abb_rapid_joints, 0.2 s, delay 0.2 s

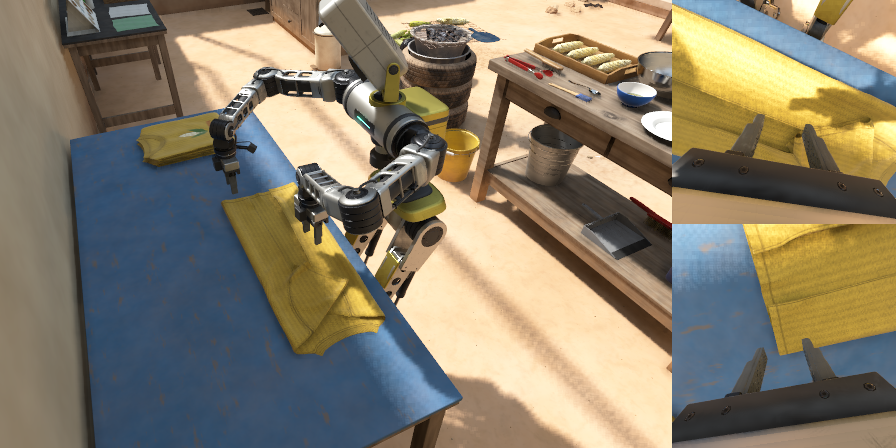R joints 81 51 -91 96 -96 83 -135, 465 -253 883, 0 0 -100, -1 100 0, 50. L joints 94 32 -109 124 -97 74 -78, 318 85 882, 0 0 -100, -15 99 0, 54. Torso joints 406. Base. Camera 687 1038 1795, -32 -69 -65, -90 43 0
T_ROB_R: MoveAbsJ [81.2,51.3,-90.6,96.0,-96.2,83.1,-135.5], vmax, fine, tool0;
T_ROB_R: g_MoveTo 49.8;
T_ROB_L: MoveAbsJ [94.0,31.8,-109.0,124.5,-97.1,73.9,-78.3], vmax, fine, tool0;
T_ROB_L: g_MoveTo 53.6;
Set_torso [405.7];
Set_base [0.0,0.0,0.0];

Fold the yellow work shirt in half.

T_ROB_R: MoveAbsJ [81.2,49.7,-90.6,94.9,-96.2,83.2,-135.9], vmax, fine, tool0;
T_ROB_L: MoveAbsJ [93.8,30.7,-108.7,123.7,-96.8,74.0,-78.8], vmax, fine, tool0;
Set_base [0.2,0.0,-1.4];
